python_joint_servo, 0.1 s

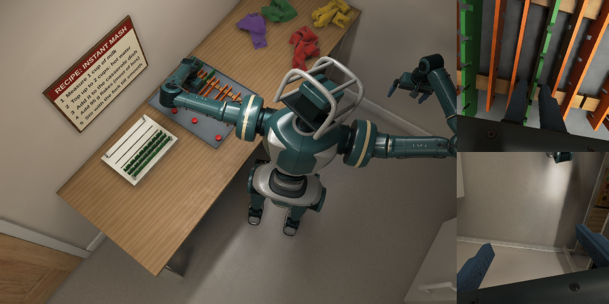R joints 7 115 17 117 124 -98 32, 313 -364 1161, 0 0 -100, 0 100 0, 110. L joints 18 97 -48 93 -84 61 -24, 314 572 847, -1 0 -100, -35 -94 0, 17. Torso joints 402. Base. Camera -610 72 2379, 38 14 -91, 27 -96 -3
right.servo_j([0.114, 2.013, 0.299, 2.043, 2.158, -1.710, 0.557])
right.gripper.move(0.110)
left.servo_j([0.317, 1.690, -0.838, 1.615, -1.465, 1.058, -0.414])
left.gripper.move(0.017)
torso.move(0.402)
base.move(0.000, 0.000, 0.000)

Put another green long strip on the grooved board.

left.servo_j([0.309, 1.680, -0.847, 1.609, -1.472, 1.034, -0.414])
